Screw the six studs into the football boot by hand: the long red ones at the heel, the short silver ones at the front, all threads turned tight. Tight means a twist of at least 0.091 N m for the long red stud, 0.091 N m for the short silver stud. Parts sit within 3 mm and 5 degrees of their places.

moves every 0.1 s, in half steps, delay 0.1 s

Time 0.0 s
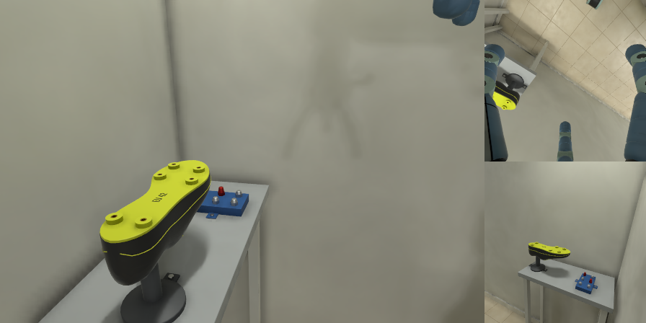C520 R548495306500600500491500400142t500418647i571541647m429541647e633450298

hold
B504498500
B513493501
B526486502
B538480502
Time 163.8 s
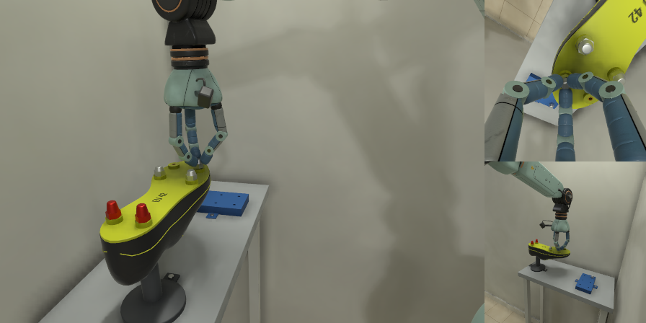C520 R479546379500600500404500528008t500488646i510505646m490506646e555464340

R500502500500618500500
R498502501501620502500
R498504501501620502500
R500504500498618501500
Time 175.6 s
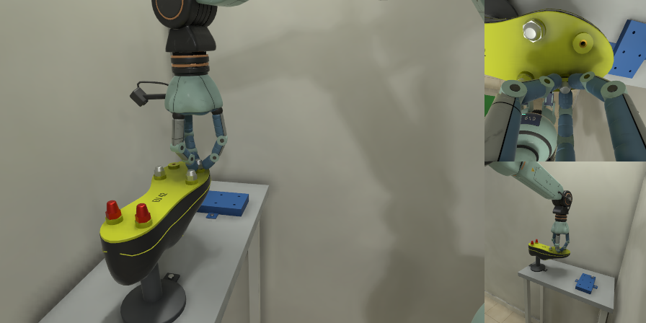C520 R479549379500600500567500574010t500486646i511506646m489507646e554464341

R500500500500602500500
R498498501500592500500t500509496i487496494m509490494
R498498501500576500500i486497493m508488494
R498498501501556502500t500511495i484497492m509486493
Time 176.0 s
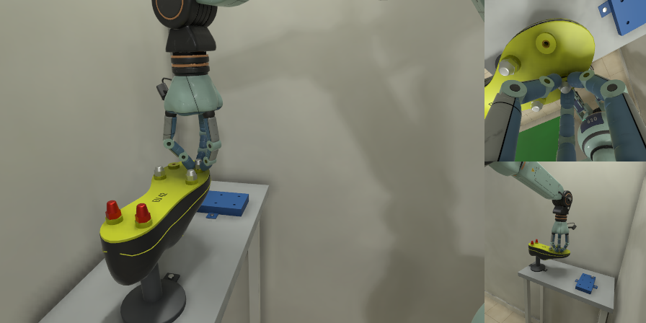C520 R479549379500600500599500512011t500486646i513504646m491509646e554464341

R500500500500534500500t500513493i481496490m511484491
R500500500500518500500t500514493i480496490m513481489
R500500500500508500500i480498490m512481489
Rm512480489
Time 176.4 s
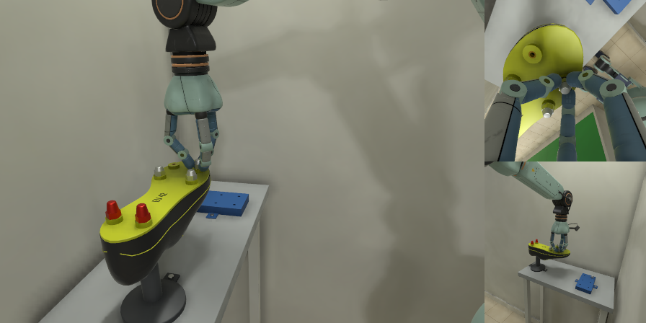C520 R479549379500600500599500489011t500486646i512503646m490511647e554464341

Ri481500491m512479489
hold
R500498497500498500500t500507497i491499496m508491495
R500498497500496500500t500500499i500499500m501500500
R500494497t500498500i502501500m498501500
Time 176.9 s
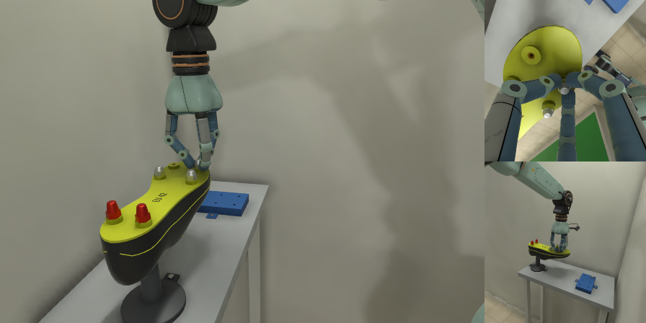C520 R479548379500600500599500489012t500485646i513503646m490511647e554464341

R500486497t500496500i503502500m496502500
R499478498
R500472500t500498500i502502500m496501500
R500474500i502503500m497499500
